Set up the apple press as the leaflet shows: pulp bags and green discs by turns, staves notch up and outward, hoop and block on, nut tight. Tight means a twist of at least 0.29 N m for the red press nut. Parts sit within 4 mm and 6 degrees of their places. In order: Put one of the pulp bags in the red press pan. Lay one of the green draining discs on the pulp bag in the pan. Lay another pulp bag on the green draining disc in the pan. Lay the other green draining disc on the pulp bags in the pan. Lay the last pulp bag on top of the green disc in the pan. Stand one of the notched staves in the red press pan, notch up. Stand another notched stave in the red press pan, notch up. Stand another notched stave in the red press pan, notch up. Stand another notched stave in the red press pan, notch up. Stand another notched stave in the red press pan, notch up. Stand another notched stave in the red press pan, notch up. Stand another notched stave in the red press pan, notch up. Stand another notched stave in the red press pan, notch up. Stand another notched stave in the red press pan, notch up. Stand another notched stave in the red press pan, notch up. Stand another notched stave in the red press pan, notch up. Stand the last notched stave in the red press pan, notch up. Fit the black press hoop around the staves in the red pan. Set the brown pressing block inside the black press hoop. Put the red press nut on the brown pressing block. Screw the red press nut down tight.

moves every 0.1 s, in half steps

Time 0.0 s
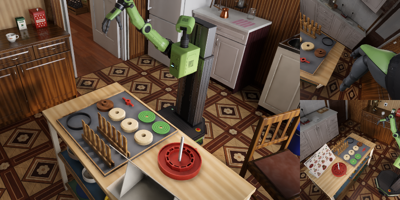C536 R448664672500600500419500441096t515488623i521606624m504606625r487607622e497675715

hold
B500500503
B500500510
B500500520
R502500498 B500500531
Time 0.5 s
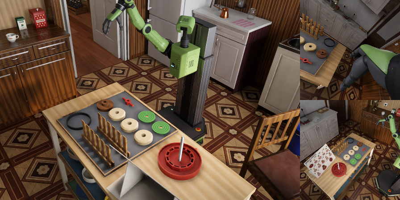C536 R450664667500600500422500438096t515488623i521606624m504606625r487607622e498675713

R501500496 B500500542
B500500551
B500500558
B500500565
R502500500 B500500572
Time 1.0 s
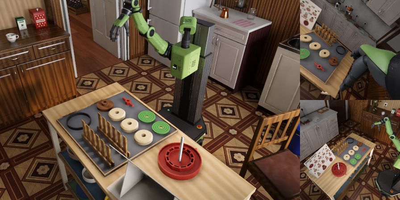C536 R466664640500600500436500423096t515488623i521606624m504606625r487607622e503674697

B500500577
R504500497 B500500580
B500500583
B500500585
B500500584
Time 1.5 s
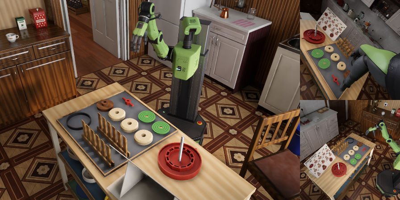C536 R498664609500600500461500408096t515488623i521606624m504606625r487607622e516675674

B500500582
B500500579
B500500575
B500500569
B500500563
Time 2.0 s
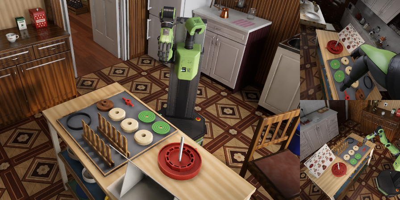C536 R534664590500600500487500401096t515488623i521606624m504606625r487607622e535674658

R498500500 B500500555
B500500546
R498500500 B500500536
B500500527
R496500501 B500500517
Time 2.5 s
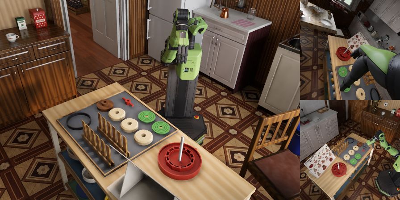C536 R554664585500600500501500400096t515488623i521606624m504606625r487607622e547674651

R496500501
hold
hold
hold
hold
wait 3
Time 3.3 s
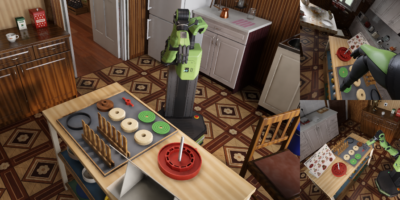C536 R555664584500600500502500400096t515488623i521606624m504606625r487607622e547675650

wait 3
Rt500497499i500504498m500502499
Rt499489495i500513494m500508496r500505498
Rt499482490i500519489m500513492r500509495
Rt502480485i500521484m500519486r500518488
Rt501486488m500513489r500519486
Rm500511491r500513489
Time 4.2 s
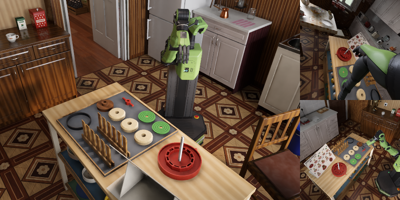C536 R555664584500600500502500400096t516466609i521627611m504625612r487624611e547675650

Ri500503496r500507493
Rr500503497
R497502496t500503503i500496504m500496504r500496504
R488514480499506496500t500511509i500488510m500488510r500489510
R473530461498512490500t500512510m500488510r500488510
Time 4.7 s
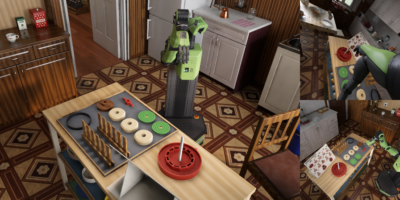C536 R554665583501600500501500400096t515467610i521625611m504625613r487626609e547675649

R459548441498516488500t500510507i500489508m500489508r500489508
R451560431497520486500t500506504
R447564431497522486500t500504502
R445564434497522486500t500503501i500495502m500496501
R442566438497522486500t500495496i500499500m500499500
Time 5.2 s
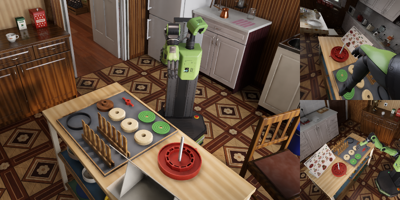C536 R542680566513599496483499401096t515480619i521613620m504614621r487615617e540686641

R441570441497522486500t500499499
R439572443496522489500t500508503i500496502m500498501
R440572447496522489500t500523507i500488504m500494501
R437574452496524489500t500500501i500502500m500501500
R436576456496524491500t500493498i500506498
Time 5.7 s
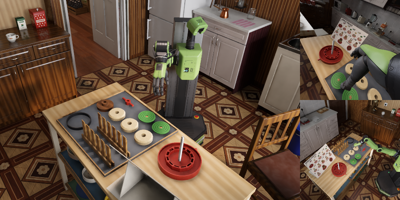C536 R527699551522597490463499407096t515491622i521606622m504610622r487615617e531699635

R435576461496524493500
R435576462496524493500t500496498
R434578467494522493500
R433578471495522495500
R430580476495524495500
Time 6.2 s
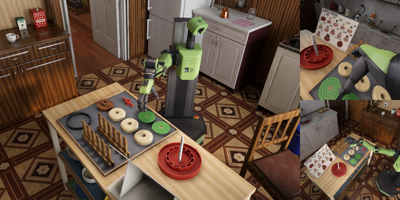C536 R509719542526595482445499417096t515480619i521614620m504614621r487615617e523714632

R430578480495524495500
R427578484495524497500
R428578488495522497500
R427578493495522497500
R430576496494522499500
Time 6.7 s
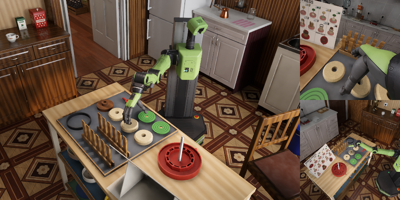C536 R491739537525593472429498430096t515480619i521614620m504614621r487615617e515727632

R441562500494518499500
R456546503496514501500
R476524503
R490508502
hold
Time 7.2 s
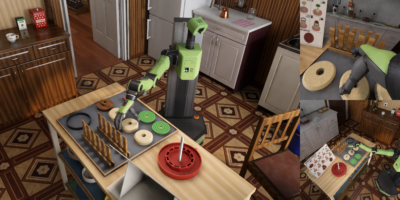C536 R481750537522592467422496438096t515480619i521614620m504614621r487615617e511735633

hold
hold
hold
R502500500
R504500499
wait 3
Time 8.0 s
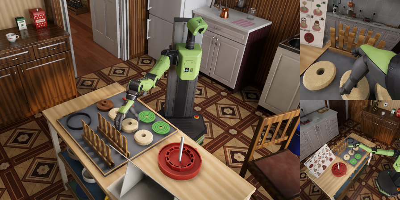C536 R481750537522592467422496438096t515480619i521614620m504614621r487615617e511735633

B496500500
B485500500
B474500500
B472500500
B482500500
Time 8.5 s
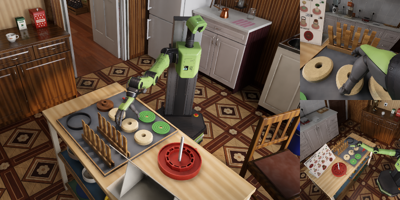C536 R481749546522592467422496438096t515480619i521614620m504614621r487615617e511735642

hold
hold
hold
hold
hold
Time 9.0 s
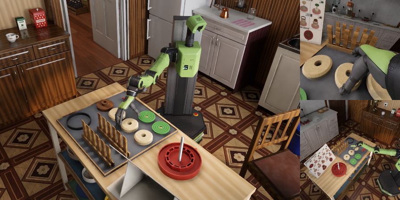C536 R481749547522592467422496438096t515480619i521614620m504614621r487615617e511735643

hold
hold
hold
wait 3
R500502502
R497512507500504500500
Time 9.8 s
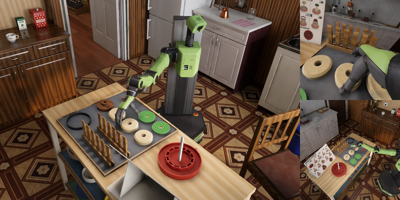C536 R481749547522592467422496438096t515480619i521614620m504614621r487615617e511735643

R497526513500508500500
R496540511500508500500
R499544504
R500538500500504500500
R502530500
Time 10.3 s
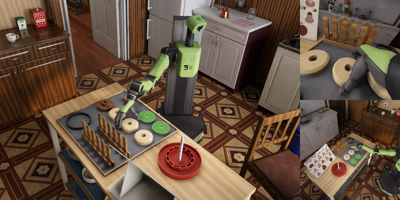C536 R480759549520592466419496442096t515480619i521614620m504614621r487615617e511746645

R500516500
hold
hold
Rt500504502i500494503m500496502r500495503
Rt500512505i500487505m500488504r500488504
Rt500511505i500487505m500488504r500487504
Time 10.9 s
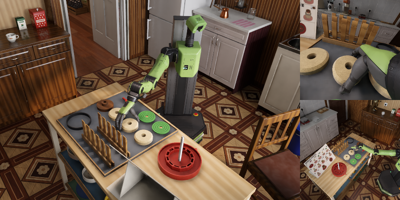C536 R480761549520592466418496442096t515484621i521608623m504609623r487610620e511747645

Rt500509504i500491503m500490502r500490502
Rt500501500i500503499m500505499r500501501
Rt500509501i500499500m500505499
R502502500500500500500t500518503i500494502m500501500
R500502500i500491502m500497500
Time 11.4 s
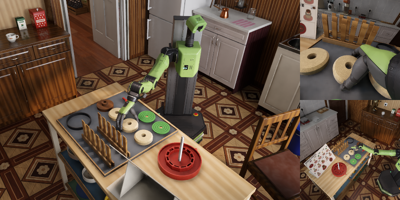C536 R480761549520592466418496442096t515490622i521606623m504606624r487605622e511747645

R500500500t501514503i500488504m500495501r500498500
R500492500t501515503i499485504m500495501r500496500
R500482500500498500500
R500464498500496500500i499485504m500495501
R500452500500496500500t502516503
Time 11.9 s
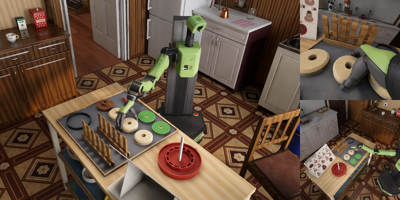C536 R480758549520592467419497441096t514490623i521605624m504604625r487602622e511745644

R500452502500496500500
R500468502
R500482502
hold
hold
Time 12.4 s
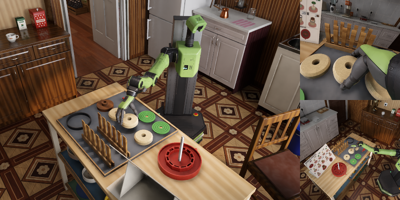C536 R480751549521592467420497440096t515490623i521605624m504603625r487602622e511739644

R500498500
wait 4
R500496502
hold
hold
R500496500
hold
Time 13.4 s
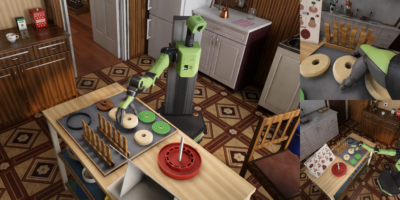C536 R480751549521592467420497440096t515490623i521606624m504604625r487602622e511739644

hold
R502470502498498500500
R503440504498496500500
R506410507498492498500
R508400511498490498500
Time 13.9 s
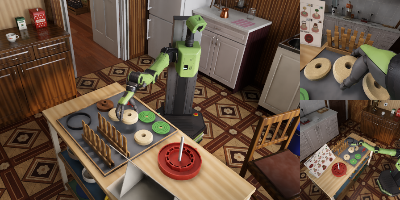C536 R480741549523592467422496437096t515490623i521606624m504604625r487601622e511731644

R509392514496490501500
R508394521496490501500
R509394525496490499500
R510400527496490499500
R509416525496490501500
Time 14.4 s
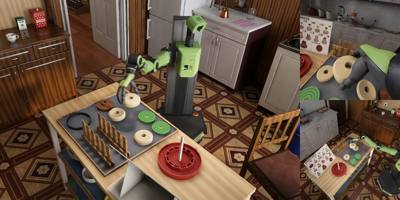C536 R482716554526590466428495431096t515490623i521606624m504604625r487601622e511711646

R506438519496492501500
R504466511
hold
R500498502500500500500
R500500500
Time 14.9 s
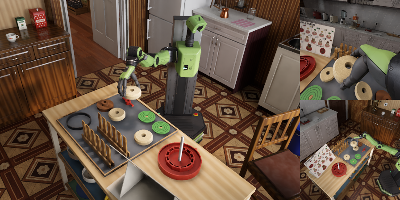C536 R484706557527590465431493428096t515490623i521606624m504604625r487601622e511705648

B501500501
B506500508
B516500521
R504500497t501515503i499484504m501496501 B529501536
R507502492 B540502550
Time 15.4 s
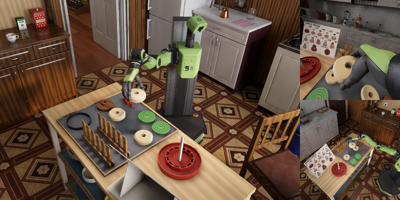C536 R493705546529590466435493425096t515490623i521606624m504604625r487601622e517705638

B549503561
R506498499 B555503569
B559504573
R504498501t501517503i499487503m501498500 B561504576
B559504574
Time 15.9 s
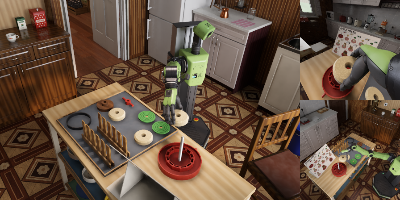C536 R543706505536590474453493412096t515488623i521604625m504603626r487601622e549705596

B555504569
B549503561
R497494505i499485504m500496501 B540502549
B530501536
R493494506 B518501521
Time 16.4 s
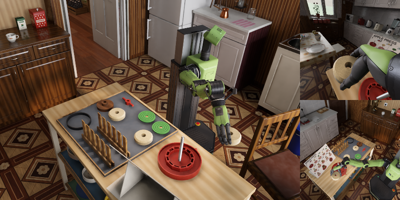C536 R603706474540590483475493403096t515490623i521605624m504604626r487601622e582705568

R493492506
R491494504
hold
hold
hold
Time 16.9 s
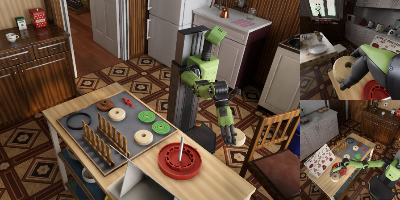C536 R604705474541590483476493403096t515490623i521605624m504604626r487601622e583705567

R500468512498498498500 B500500500
R497436525495496497500
R498406537491496496500
R494398542491496494500
R480396539489496494500
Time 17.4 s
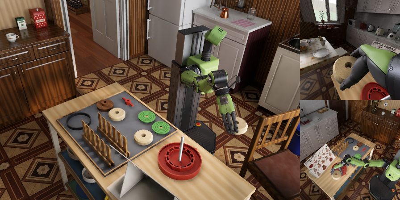C536 R605692478543588481478490403096t515490623i521605624m504604626r487601622e582697570

R460402533487498495500
R431420512484504493500
R411444492482510492500
R399472474482514493500
R395488469485516495500
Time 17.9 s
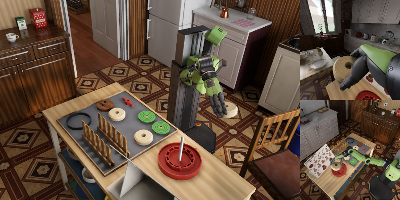C536 R586672480548581465472476407096t515490623i521605624m504604626r487601622e573689573

R393498467485518495500
R392500471485518495500
R390504474485518497500
R389504478485518497500
R390506482485518499500
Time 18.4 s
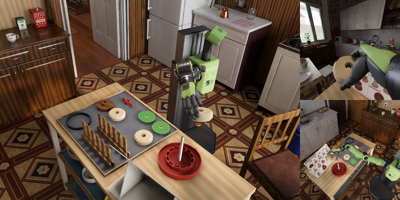C536 R558672472544573448457466416096t515490623i521605624m504604626r487601622e560692573

R389508486485518499500
R390510490487520499500
R391510494487520499500
R389512499488520500500t501515503i499484504
R390512502488518500500
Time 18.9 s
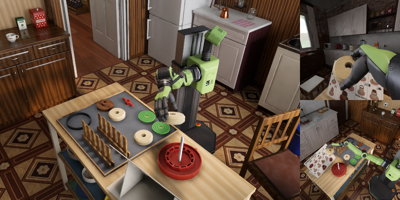C536 R528675468534566433444458429096t515489623i521605625m504603626r487601622e548696574

R391514508488518500500
R390516511488520502500t502517503i500486503m501498499
R391518515490520502500
R393520518490520502500
R394518522490520502500
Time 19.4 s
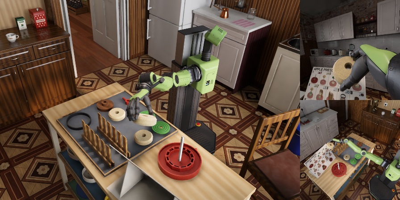C536 R499680471521559422433451444096t515488623i521603625m504602625r487601622e536700578

R395520526491520504500
R396522530491520504500
R396524532491522504500
R399524535491522504500
R402526539493520504500
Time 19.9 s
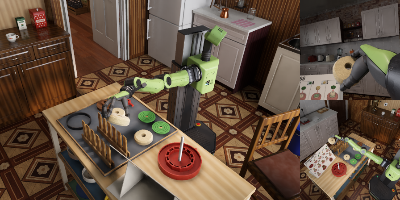C536 R473686477506553416427445460096t515488623i521603625m504602625r487601622e526705582

R403528543493520504500
R403532547493522504500
R408536548495522503500
R410540547495522503500
R412546549495524503500
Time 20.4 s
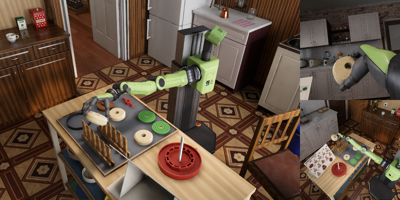C536 R447694488488548413423441477096t515488623i521603625m504602625r487601622e517711587

R416552548495524503500t503517504i499488503m499499501
R418556550495524503500
R423556553493524504500
R424546559489522506500t502519504i500490503m500497500
R429534562489520508500e476530521
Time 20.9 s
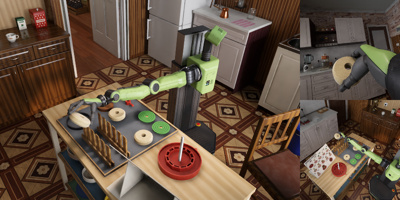C536 R422709502467541415422437500096t516486622i520602625m503602626r487601622e511720592

R446518554491516508500e481526518
R464504542494510509500e486518513
R476498532493506508500
R478496531495506507500
R478494531495504507500
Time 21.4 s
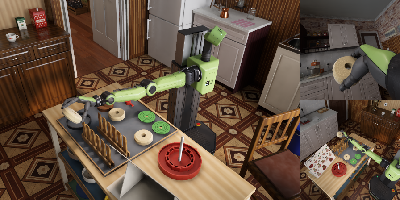C536 R412712513455533417428432512096t516488623i520604625m503602626r487601622e507724595

R478494533495504507500
R473482545492504512500
R468468560487504517500
R466452572486502523500t501517504
R474434573487498525500
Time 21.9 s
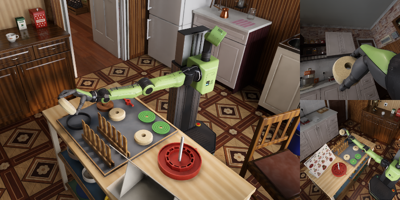C536 R405707524450522416435426519096t516488623i521604625m503602626r487601622e502726602

R488416570488492529500
R506406560488488529500
R520402549492484528500
R534398534496480527500
R546396525497478527500
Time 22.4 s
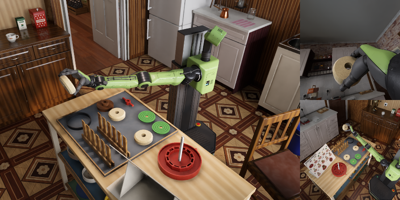C536 R406681539457501410456413520096t515487623i521603625m503602626r487601622e499718610

R559402516499474525500
R566410505503474522500
R574416495506472519500
R582420489508472519500
R587428484510472516500
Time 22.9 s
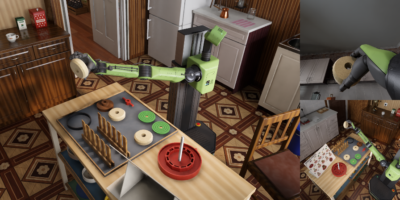C536 R422661540478498403468406510096t515487623i521603625m504602626r487601622e500706613

R590434479513470516500
R595444474515470513500
R598450471517472511500
R601458467519472510500t500521505i500486503m500492501r500495500
R601464465520472510500
